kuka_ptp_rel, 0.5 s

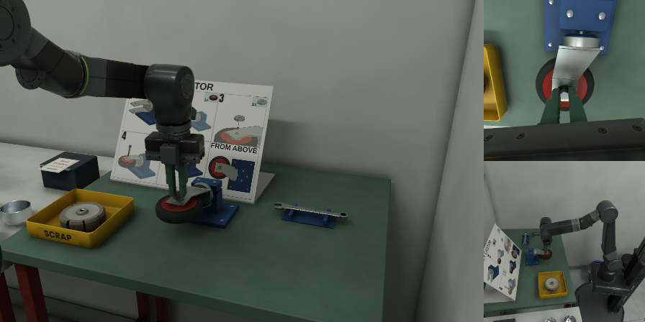R joints -9 29 76 0 75 167, 565 13 108, 0 0 -100, 37 -93 0, 12. Torso joints 341. Base. Camera -78 -539 518, 79 48 -38, 52 -85 0

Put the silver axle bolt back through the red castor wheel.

PTP_REL {A1 -0.01, A2 0.00, A3 0.01, A4 -0.01, A5 -0.01, A6 0.50}
GRIP(26.8)
